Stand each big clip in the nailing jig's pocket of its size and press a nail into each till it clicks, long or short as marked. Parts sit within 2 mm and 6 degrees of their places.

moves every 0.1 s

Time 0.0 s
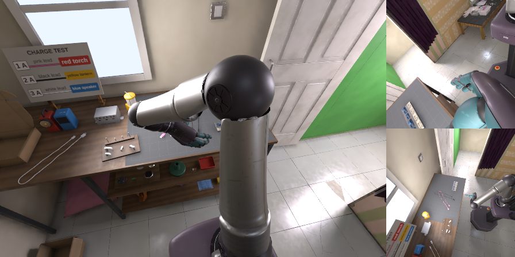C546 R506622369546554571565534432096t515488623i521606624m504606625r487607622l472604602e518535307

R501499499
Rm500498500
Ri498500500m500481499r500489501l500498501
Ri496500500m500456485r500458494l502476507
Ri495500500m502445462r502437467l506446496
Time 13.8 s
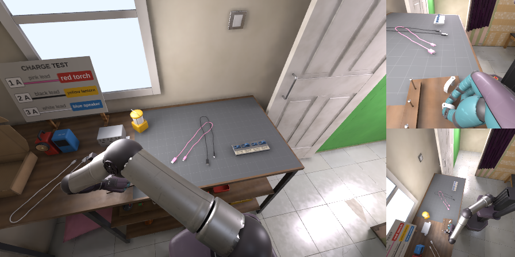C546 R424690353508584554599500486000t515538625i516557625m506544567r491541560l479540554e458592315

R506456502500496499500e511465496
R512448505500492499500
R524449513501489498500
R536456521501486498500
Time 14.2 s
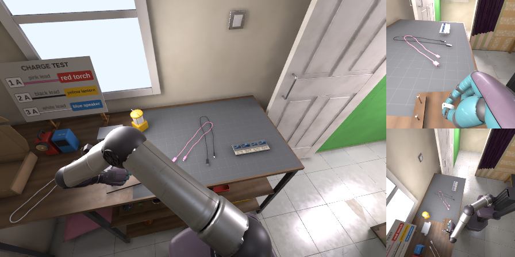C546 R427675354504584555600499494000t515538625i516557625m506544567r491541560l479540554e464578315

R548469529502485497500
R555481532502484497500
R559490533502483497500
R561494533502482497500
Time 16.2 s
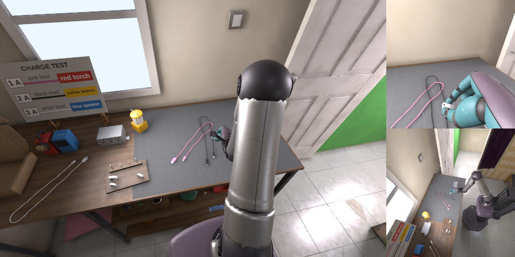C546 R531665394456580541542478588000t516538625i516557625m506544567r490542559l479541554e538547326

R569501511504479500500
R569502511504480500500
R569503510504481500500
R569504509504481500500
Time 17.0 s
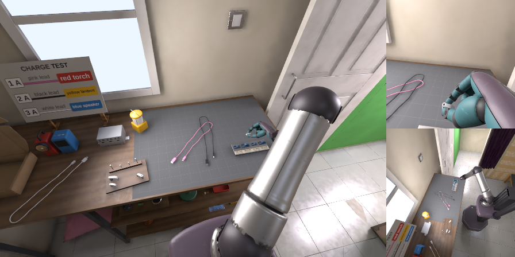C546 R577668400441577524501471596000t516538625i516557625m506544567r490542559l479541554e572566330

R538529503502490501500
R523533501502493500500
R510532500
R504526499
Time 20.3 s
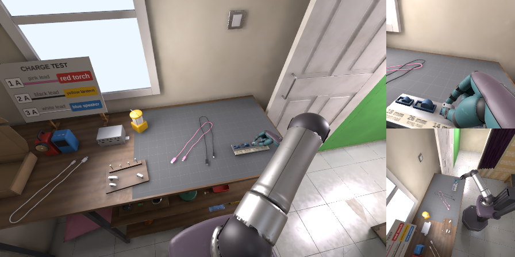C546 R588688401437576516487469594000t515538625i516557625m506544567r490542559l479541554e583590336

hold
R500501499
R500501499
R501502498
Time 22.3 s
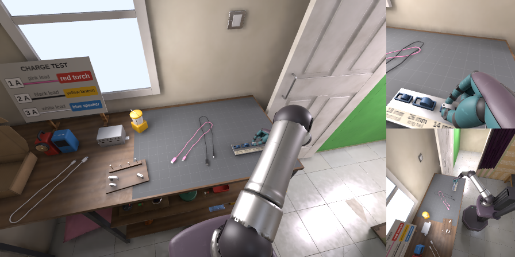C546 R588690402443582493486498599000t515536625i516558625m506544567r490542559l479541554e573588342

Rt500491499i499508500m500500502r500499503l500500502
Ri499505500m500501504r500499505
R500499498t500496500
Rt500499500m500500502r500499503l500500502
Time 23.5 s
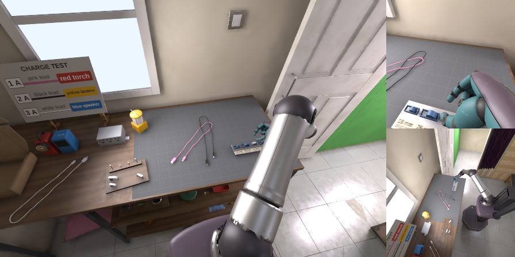C546 R585674402443582494486498599011t515528624i515565625m507543574r490541566l478539559e569578340

R451466493e471457488
R440477491499501501500l501500501e468460488
R433487489499501501500
R431492489
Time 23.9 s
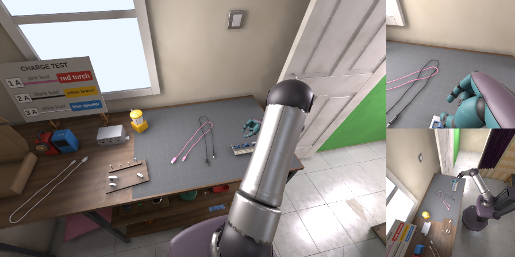C546 R568667400442581494488498599011t515528624i515565625m507543574r490541566l479539560e559563336

R430495488500501501500
R430496488500501501500
R430496487500501502500
R431497486499501502500
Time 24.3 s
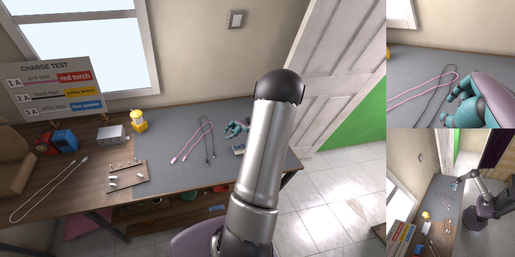C546 R541665396441580495489498599011t515528624i515565625m507543574r490541566l479539560e548555332

R431497486
R432498485499501501500
R431498485500502501500
R432498484500502501500
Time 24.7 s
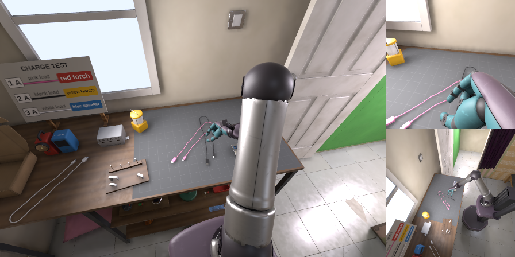C546 R518665392440580495491499600011t515528624i515565625m507543574r490541566l479539560e539549329

R432498482500502502500
R433499481
R433500479500501502500
R433500479499501501500
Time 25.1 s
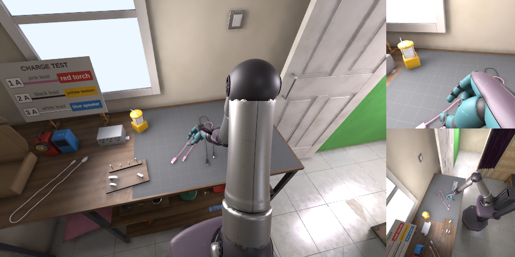C546 R494664386438578496493499600011t515528624i515565625m507543574r490541566l479539560e530546326

R434500477499502501500
R434500476500502501500
R435501474500502502500
R435502474
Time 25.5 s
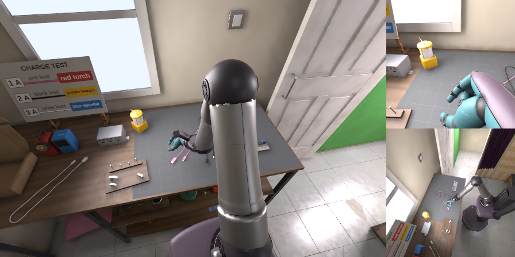C546 R471665378437577497495500600011t515528624i515565625m507543574r490541566l479539560e518545323

R436502473500501502500
R436502472500501502500e453503484
R438502469e452503481
R439503468500502501500
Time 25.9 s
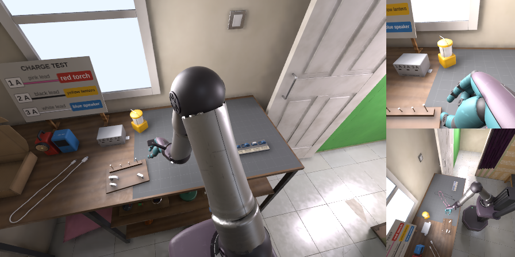C546 R449666369435576497496500600011t515528624i515565625m507543574r490541566l479539560e503546318

R440503466500502501500
R441504465
R444506465500501501500
R447509468500501501500
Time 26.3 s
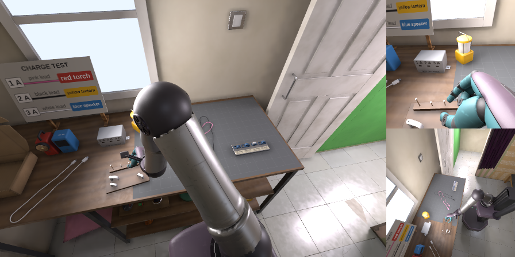C546 R431667359435576498497500600011t515528624i515565625m507543574r490541566l479539560e488548310

R456515474
R464519480500501501500e466520486
R477522488e472521494
R486521494e478520499
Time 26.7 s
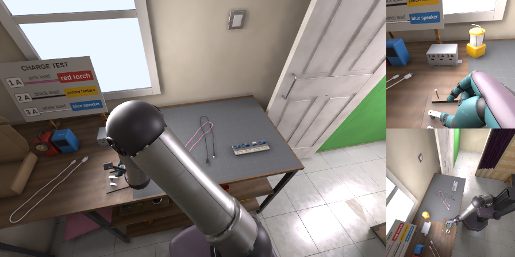C546 R417673351434575499498500600011t515528624i515565625m507543574r490541566l479539560e477554305

R494515498
hold
hold
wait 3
R502499499
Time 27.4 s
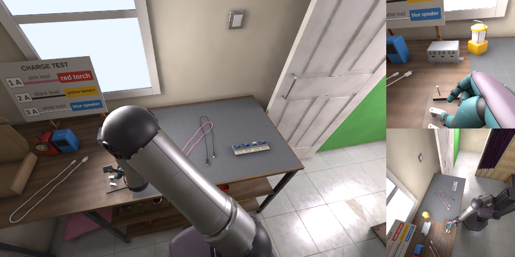C546 R416677351434575499498500600011t515528624i515565625m507543574r490541566l479539560e473557306

R503499500
hold
hold
hold
R496505499
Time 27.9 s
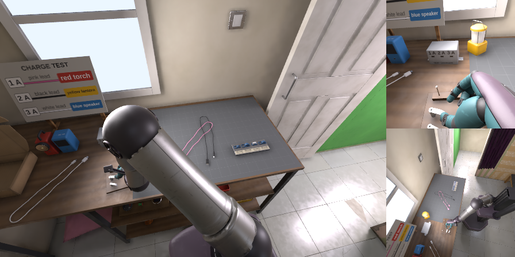C546 R416677351434575499498500600011t515528624i515565625m507543574r490541566l479539560e474557306

R490512500
R484519500
R482521500500501500500
R484519499
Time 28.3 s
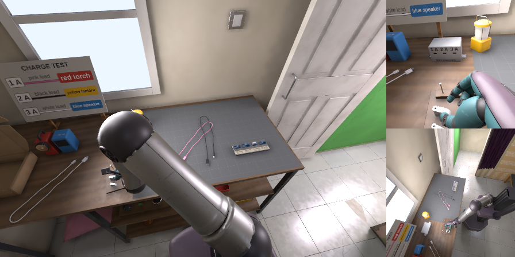C546 R411683351434575499499500600011t515528624i515565625m507543574r490541566l479539560e469562307

R487515499
R491511500
R494507500
R497505499
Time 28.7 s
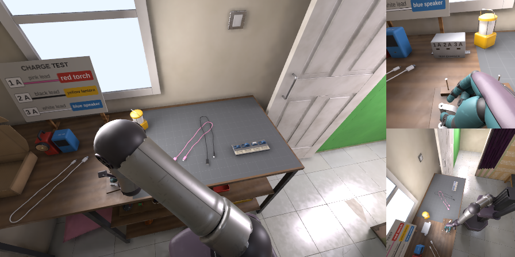C546 R407688352434575499499500600011t515528624i515565625m507543574r490541566l479539560e466567307

R498502499
R499501499
hold
hold
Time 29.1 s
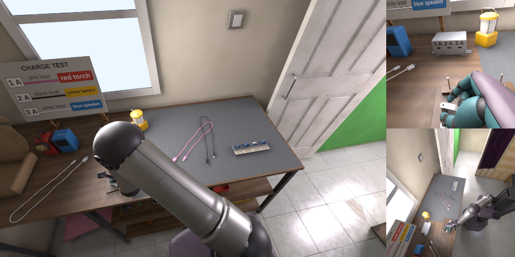C546 R406688351434575499499500600011t515528624i515565625m507543574r490541566l479539560e465568307

Rt500505500i501495500
hold
Rt500505500i501495500
Rt500504500i500495500
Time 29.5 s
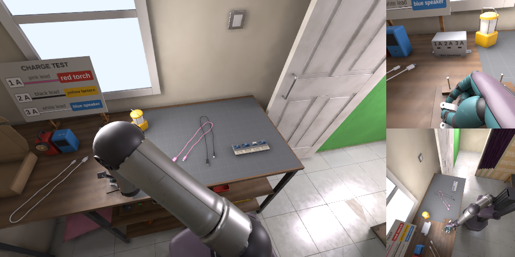C546 R406688351434575499499500600003t515534624i516560626m507543574r490541566l479539560e465568307

Rt500504500i500495500
Rt499504500i500494500
Rt500503499i501496499l500500499
Rt500506498i501494497m500500497r500500497l500500497
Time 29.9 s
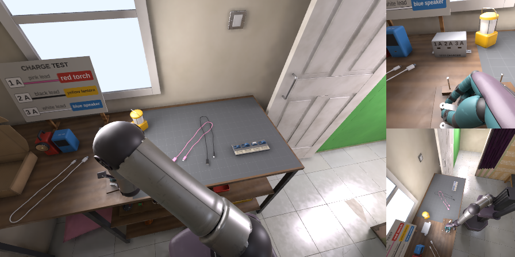C546 R406688351434575499499500600001t515534625i516557626m507543574r490541566l479540559e465568307

hold
Rt501509498i501492498m500500497r500500497
Rm500500497r500500497l501500498
hold
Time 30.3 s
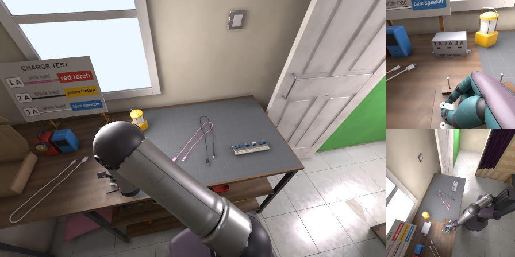C546 R406688351434575499499500600000t515535625i516557626m507544570r490540562l479540556e465568307

Rm500500497r500500497l500501498
hold
R501497500
R501486499m500501498r500501499l500500499
R503471500
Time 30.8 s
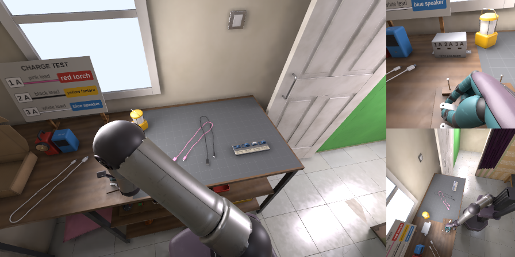C546 R407686351434575499499500600000t515535625i516557626m507544567r490541559l478541554e465567306

R508456502
R517450506501499500500
R531454512502499500500
R545464518502499500500e538469507
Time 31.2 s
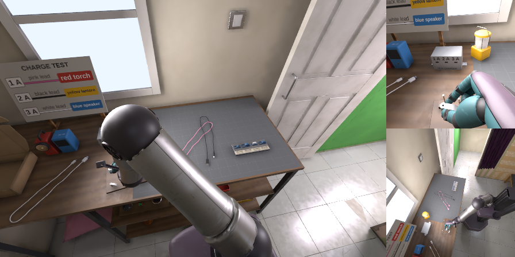C546 R413671354434575500498499600001t515535625i516557626m507545566r490541559l478540554e475555304

R556477523503499501500e538477517
R561486525e537485523
R563493525503498501500
R563495524503498501500
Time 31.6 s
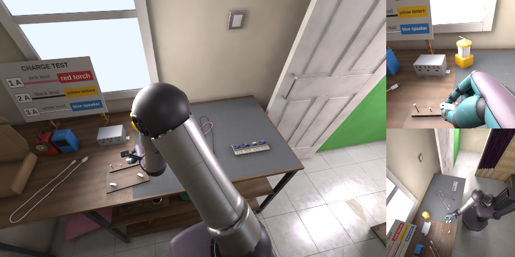C546 R433666363434575502497495600000t515535625i516557626m507545566r490541559l478540554e488548310

R564496524503498501500
R564496525503499501500
R564497525503499501500
R564497525504499501500e534500521
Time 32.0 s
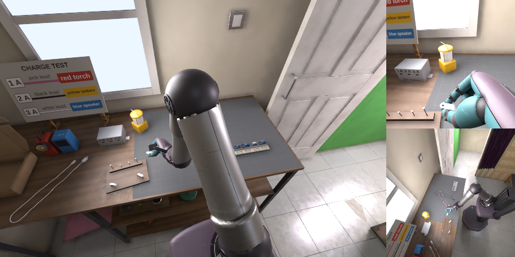C546 R455665371433574503496492600000t515535625i516557626m507545566r490541559l478540554e501547319

R565497525504499501500e534502520
R564498525504498501500e534504519
R565498524503498501500e535505519
R565499523503498501500
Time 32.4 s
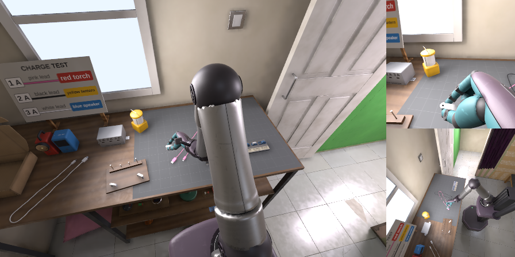C546 R476665380432573505494487599000t515535625i516557626m507545566r490541559l478540554e512548325

R565499522503499501500
R565500521504499501500
R565500520504499501500
R567501519504499501500
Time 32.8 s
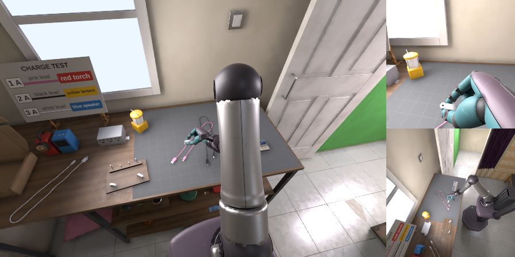C546 R496665386432573507493483598000t515535625i516557626m507545566r490541559l478540554e524551331

R567501519504499501500
R567501518504499501500e531517515
R566501516504498501500
R566502514503498501500
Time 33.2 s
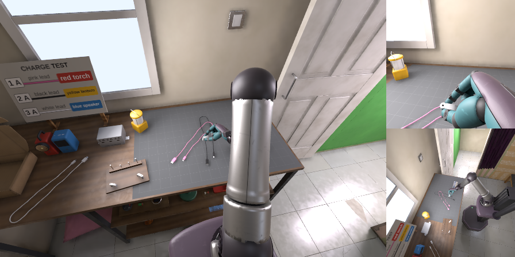C546 R521665393431571510491478597000t515535625i516557626m507545566r490541559l478540554e535556336

R567502512503499501500
R568503510503499501500
R568503508503499501500
R568504506503499501500
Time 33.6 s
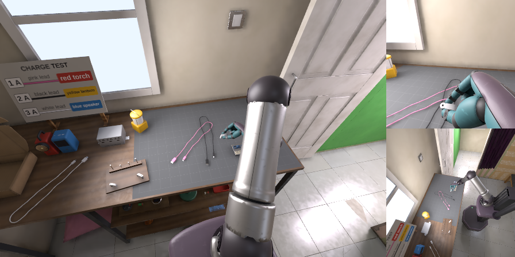C546 R544666397430570511490475596000t515535625i516557626m507545566r490541559l478540554e547563340

R568504504503500501500
R567507502503500501500
R561513501503500501500
R553521501
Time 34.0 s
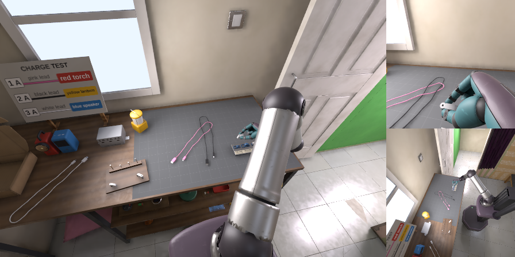C546 R566669398429569513490471595000t515535625i516557626m507545566r490541559l478540554e560572341

R538529501502499500500
R524533500
R511532500
R504527499
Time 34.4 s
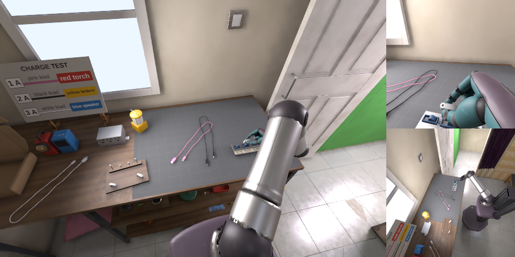C546 R575680398429569513489470595000t515535625i516557626m507545566r490541559l478540554e569585343

R500517499
hold
hold
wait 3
R498499499
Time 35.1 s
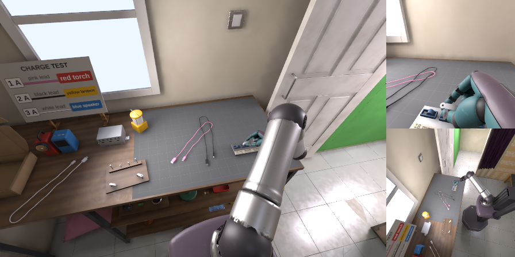C546 R575684398429569513489470595000t515535625i516557626m507545566r490541559l478540554e570588344

hold
R498499499
hold
hold
R499499499500500502500
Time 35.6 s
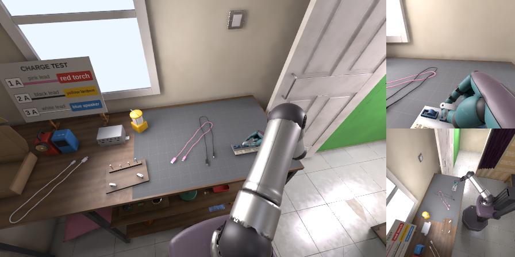C546 R574683398429569513489470595000t515535625i516557626m507545566r490541559l478540554e570588344

hold
R499502498500500502500
R499504498
R499505498500500501500
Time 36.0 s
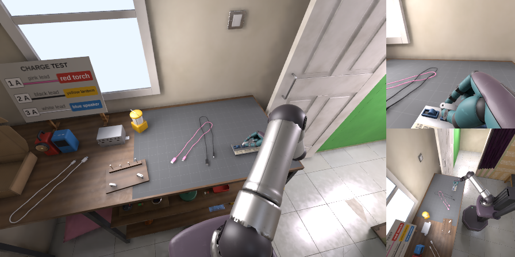C546 R574684398427567513490470595000t515535625i516557626m507545566r490541559l478540554e570589344

R499504499
R500503499
R500502499
R501501498
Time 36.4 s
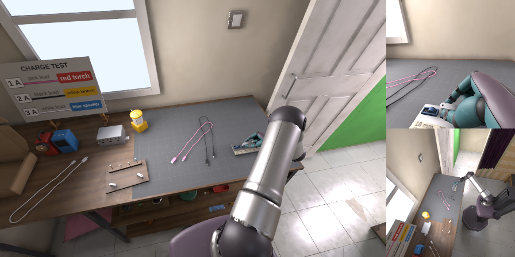C546 R574686398427567513490470595000t515535625i516557626m507545566r490541559l478540554e571590344

R501501498
R500501498498500499500
R499501500496500499500
R498500503490500497500
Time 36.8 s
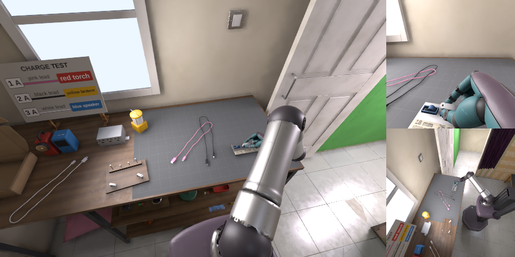C546 R574686398427568511490473596000t515535625i516557626m507545566r490541559l478540554e571591345

R498500505484500495500
R497499507480500494500
R497500506480500494500
R498500504486500495500
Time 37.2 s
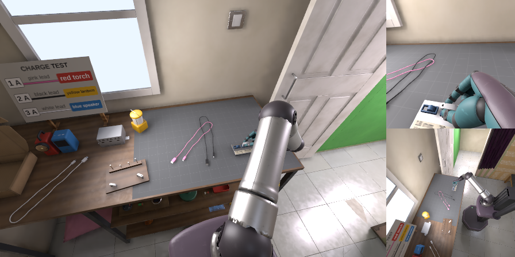C546 R574687400431573496489495599000t515535625i516557626m507545566r490541559l478540554e564588347

hold
hold
hold
R499499499t501506498i501493498
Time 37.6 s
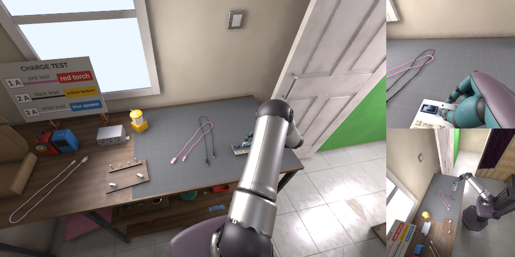C546 R574687400433574493489499599000t515535625i516557626m507545566r490541559l478540554e562587348

Rt500502499i500498499
Rt500499500i500501500
Rt500497500i500503500
Rt500495500i499505500
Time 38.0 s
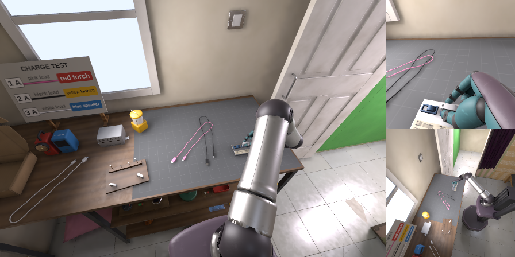C546 R574687400433574493489499599004t515533625i516559626m507545566r490541559l478540554e561587348

Rt500492500i499509499m500500502r500500502l500499502
Rt500496499i499506499m500501503r500499505l501498503
Rt500499500m500499506l501498503
R500498499r500499504l501499502
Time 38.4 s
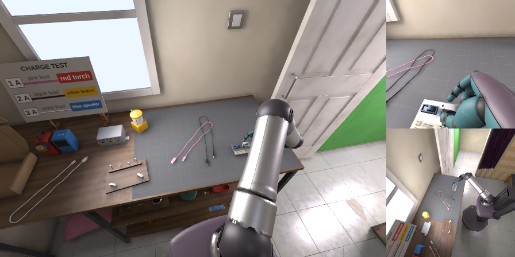C546 R574687400433574493489499599012t515528624i515566625m507544571r490540564l479538557e561587348

R500495499t500501500i500499500m499499504r500500502l500500502
R499491499r500500502
R499484499m500500502
R499478499t500501500l500501501
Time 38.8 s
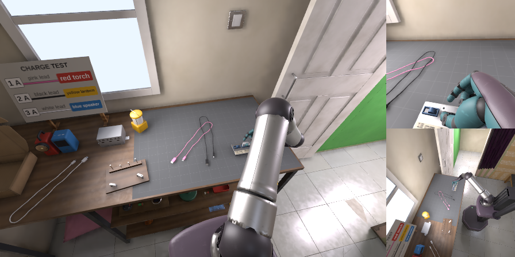C546 R574685400433574493489499599010t515529624i515565625m506543573r490540566l479538558e561585347

R499470499i500499500m500500501
R495465498500501500500
R482462495501502499500
R466464492502504497500
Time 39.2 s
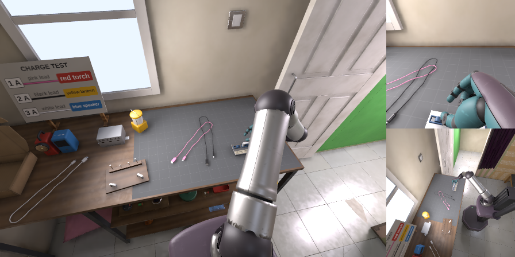C546 R572674400433574494490499599009t515530624i515565625m506543574r490540566l478539559e557577345

R449472489506505494500
R439481486510506492500
R433488485514507491500
R432492484515509491500
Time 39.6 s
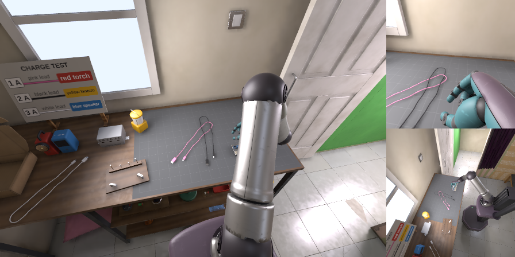C546 R551666396440580509497487599009t515530624i515565625m506543574r490540566l478539559e543561339

R432495485514510493500e461472481
R433497485512510496500
R433498486507509500500
R434498487503509503500
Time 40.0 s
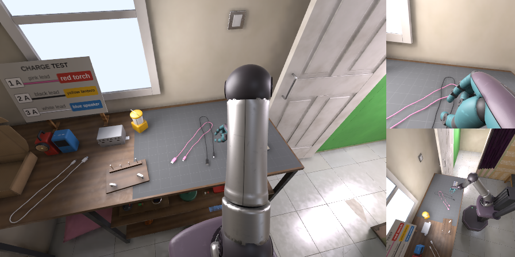C546 R528665392446580526508474596009t515530624i515565625m506543574r490540566l478539559e531552333

R434498486500509505500
R435499484499509506500
R436499481499509506500e462494487
R437500478499509506500e460496487
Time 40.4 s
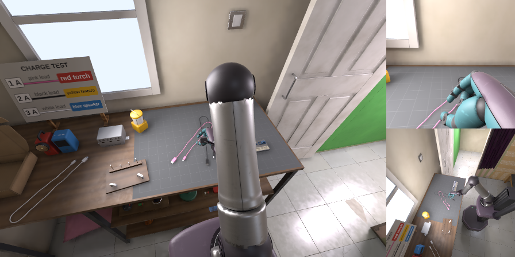C546 R505665388444577531520476595009t515530624i515565625m506543574r490540566l478539559e520549329

R438500474499509506500e459498485
R439501471498509506500e460498483
R441502469497509506500e461498480
R442502467495509505500e463496476
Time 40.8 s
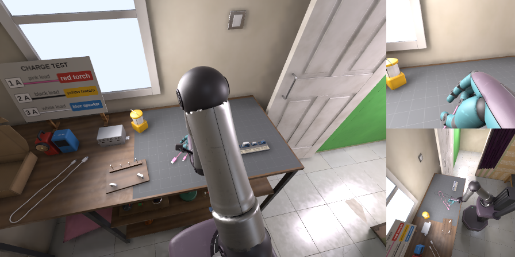C546 R484665378442574535532480593009t515530624i515565625m506543574r490540566l478539559e506548323

R444503464491509503500e467492468
R446502462488508500500
R448502459486508498500
R450503457486508496500
